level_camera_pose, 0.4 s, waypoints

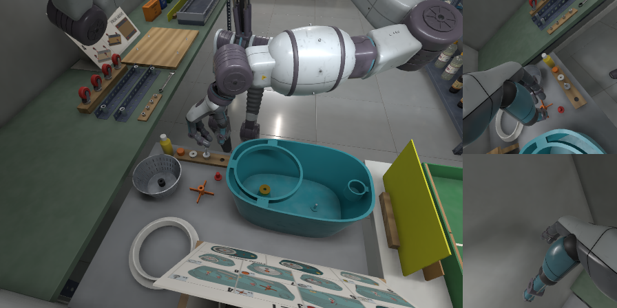R -292 -31 387, 29 43 -85, -92 -11 -37, 119, tips 21 -14 152, 30 130 154, 6 130 155. L -66 541 494, 20 97 -13, 95 -22 -21, 20, tips 22 -38 153, 33 -78 155, 9 -78 154. Camera 749, -2 78 63, 100 2 0
R427492347529543415408489463119t500500500i500500500m500500500 L484635374520597487595478479020t500500500i500500500m500500500

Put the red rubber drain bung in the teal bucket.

L484675372519597487596479479020
